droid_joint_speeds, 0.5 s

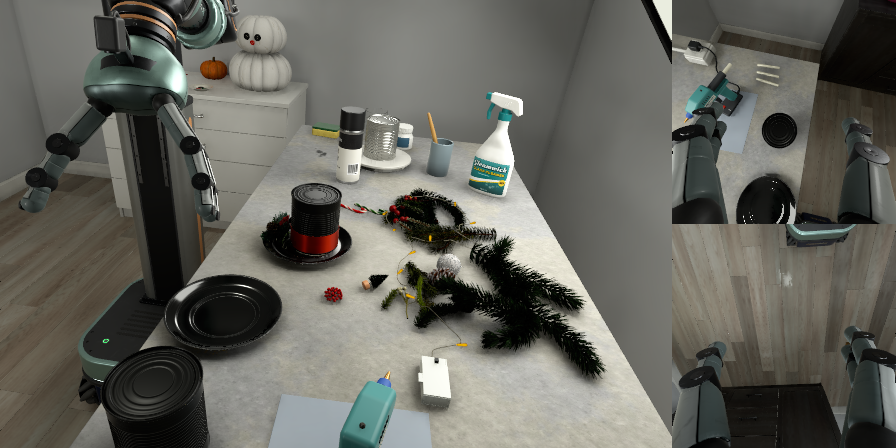R joints 24 0 82 0 -106 -90, 544 -237 144, 0 0 -100, 0 100 0, 126, tips 0 -75 146, 12 74 147, -12 74 147. L joints 51 21 55 15 -67 88, 777 450 319, 63 11 -76, 18 -98 0, 126, tips 0 75 145, 12 -74 147, -12 -74 147. Torso joints 850. Camera 1108 673 505, -87 -9 -48, -13 99 7

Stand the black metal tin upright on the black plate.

[0.00, 0.00, 0.00, 0.00, 0.00, 0.00, 0.00, 0.000, 0.000, 0.000, 0.000, 0.000, 0.000, 0.000, 0.000, 0.000, 0.00, 0.00, 0.00, 0.00, 0.00, 0.00, 0.00, 0.000, 0.000, 0.000, 0.000, 0.000, 0.000, 0.000, 0.000, 0.000, -0.089]
